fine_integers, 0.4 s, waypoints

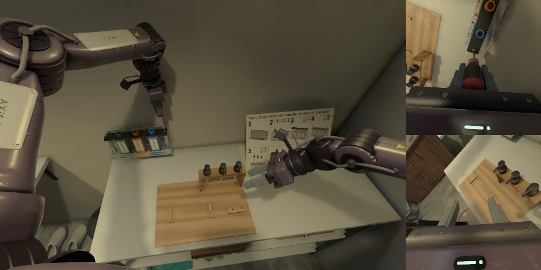R 447 -36 308, -16 73 -67, 91 -15 -38, 56. L 641 353 341, 8 3 -100, 79 61 8, 29. Base. Head 16 47. Camera 134 23 810, 65 19 -73, 28 -96 0
44712,-3636,30784,-19012,-13609,-4141,5572,64071,35254,34079,13597,27675,965,2891,0,0,0,2798,8197

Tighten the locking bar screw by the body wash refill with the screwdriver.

44777,-3587,30764,-19015,-13604,-4134,5572,64157,35142,34475,12460,28175,834,0,-10,-4,-5,2798,8197
